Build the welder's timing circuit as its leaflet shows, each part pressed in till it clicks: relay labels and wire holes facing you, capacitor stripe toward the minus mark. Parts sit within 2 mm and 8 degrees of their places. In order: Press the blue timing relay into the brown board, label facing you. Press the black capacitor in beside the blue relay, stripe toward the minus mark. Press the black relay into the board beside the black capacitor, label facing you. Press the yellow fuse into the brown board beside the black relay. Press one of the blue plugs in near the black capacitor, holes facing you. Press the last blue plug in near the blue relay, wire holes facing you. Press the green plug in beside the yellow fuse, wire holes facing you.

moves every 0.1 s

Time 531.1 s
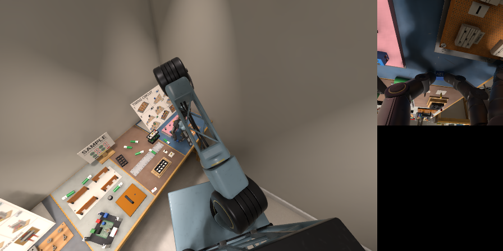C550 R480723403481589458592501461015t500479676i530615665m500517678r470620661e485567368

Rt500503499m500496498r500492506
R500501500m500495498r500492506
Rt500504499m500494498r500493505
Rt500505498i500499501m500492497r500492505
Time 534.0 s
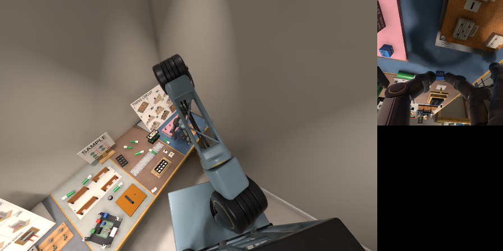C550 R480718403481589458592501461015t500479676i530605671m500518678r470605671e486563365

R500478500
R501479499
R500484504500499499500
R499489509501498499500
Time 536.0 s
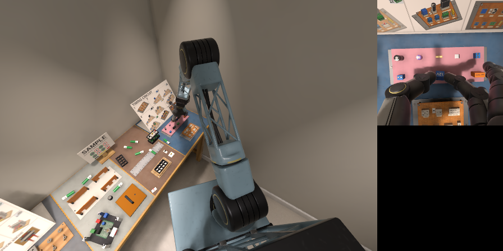C550 R476708447479595521561496579014t500480676i530595676m500517678r470595676e511549367

R500500509507496508500
R501500510507496509500
R502500510507496509500
R501500510507496509500
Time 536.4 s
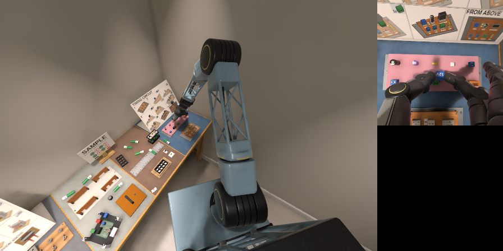C550 R476708451468590529557494582014t500480676i530595676m500517678r470595676e531552373

R500499511508496509500
R500499514508498510500
R500499517508499510500
R500499519508500510500
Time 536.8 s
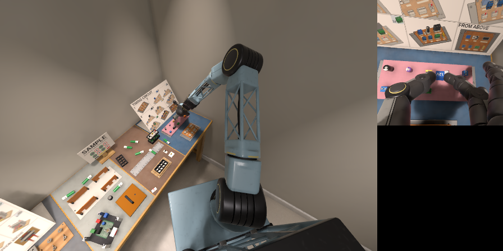C550 R476708457457583536555492583014t500480676i530595676m500517678r470595676e555561379

R500499518507500509500
R501499516504500506500
R500506511502500504500
R498517505m500491497r500499501
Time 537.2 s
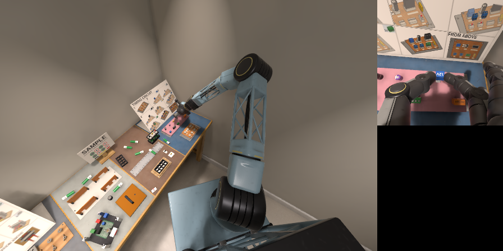C550 R476709463450577541555491583014t500480676i530595676m500517678r470595676e569571383

R500523501t500505498m500492497
R501520500t500503499i500503498m500495499r500503499
R500514499i500507496r500507497
Ri500509495r500509496
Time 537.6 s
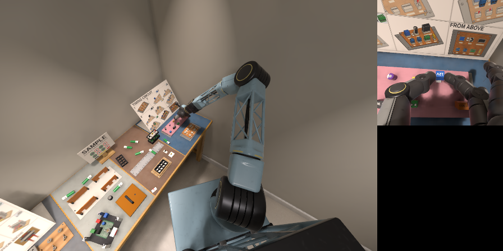C550 R476717464450576541555492583015t500480676i530597675m500518678r470598675e572580385

Ri500508496m500494498r500508496
hold
Ri500503498r500503498
hold
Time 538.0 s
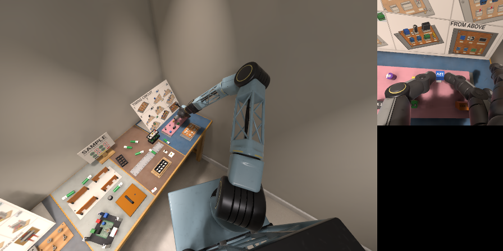C550 R476718463450576541555491583015t500480676i530606671m500518678r470606671e572580385

R500500500
R501502499
R501505499
R501506499
R500505500
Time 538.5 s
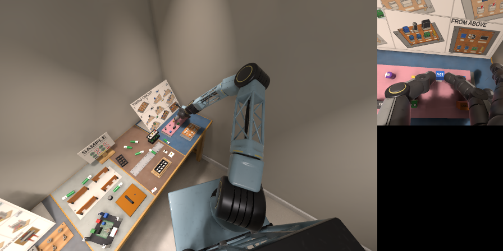C550 R476719463450576541555491583015t500480676i530606670m500518678r470606671e573582386

R500504500
R500504500
R500504500
R500503500
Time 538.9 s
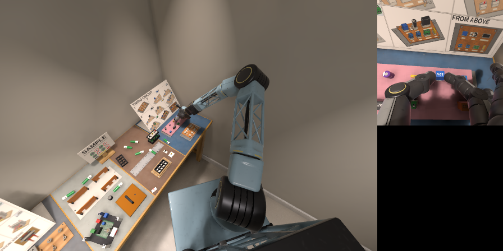C550 R476721463450576541555492583015t500480676i530606670m500518678r470606671e573583387

hold
R500501500
hold
Ri500501500r500501499
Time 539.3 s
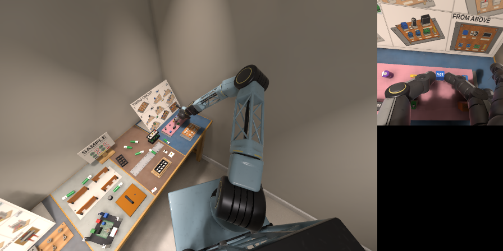C550 R476722463450576541555491583015t500480676i530606670m500518678r470606671e573584387

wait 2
Rt500501500m500497499
Rt500501500m500499500r500499501
Rt500499500m500501500
hold
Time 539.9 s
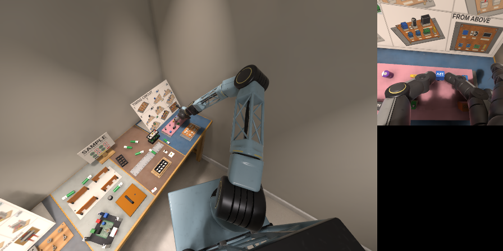C550 R476722463450576541555491583017t500479676i530607670m500519679r470607670e573584387

Rt500498500m500501500
Rm500501500
Rt500495500m500505500
Rt500496500i500508494r500509494
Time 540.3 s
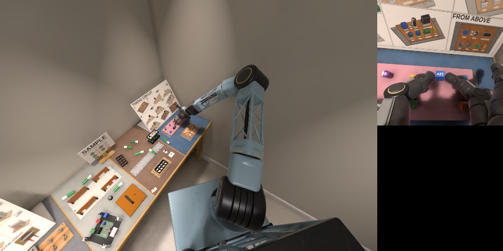C550 R476722463450576541555491583021t500477676i530607670m500521679r470606671e573584387

Ri500513491r500514490
Rt500498500i500514490r500515489
Ri500510492r500510492
Rr500506495
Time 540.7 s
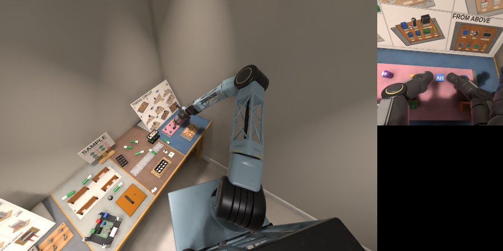C550 R476722463450576541555491583027t500474676i530621660m500524679r470621660e573584387

R500498500i500503497m500500499
R500495500r500502498
R500492499499500499500
R500492499497500496500r500501499
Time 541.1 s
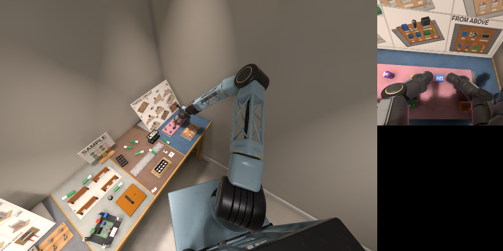C550 R476720463450576541555492583027t500474676i530624657m500524678r470624657e572582386

R499493500495500494500
R497494501494500492500
R498496501494500491500
R498496500494500490500
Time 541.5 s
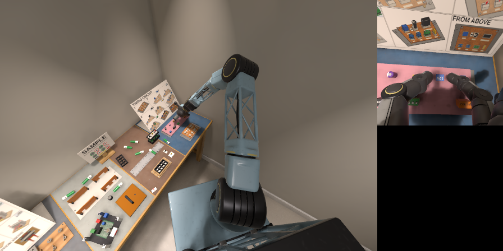C550 R476718463457583535555493584028t500474676i530624657m500524678r470624657e552570384

R499498501493501490500e433479489
R499499501493501490500
R499500501493501489500e440492490
R498499501492501488500
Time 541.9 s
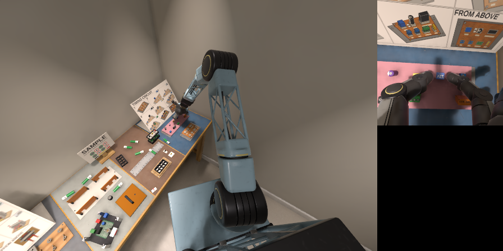C550 R475717464468591527555494583028t500474676i530624657m500524678r470624657e529563380

R498500501490501486500e440502490
R497500502489501485500
R498501503489501484500e448516493
R498500502489501483500
